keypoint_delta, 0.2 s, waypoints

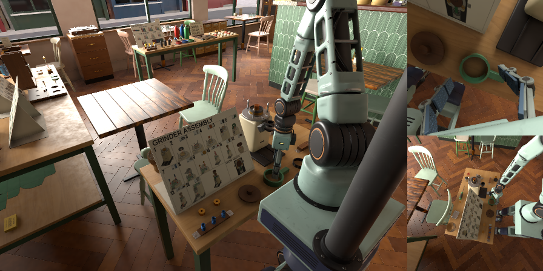R 280 654 712, 0 100 -1, 30 1 95, 107. Base. Camera 734, -2 57 82, 100 3 0

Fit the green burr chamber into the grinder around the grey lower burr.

R499503500503501500503501500 B500500500
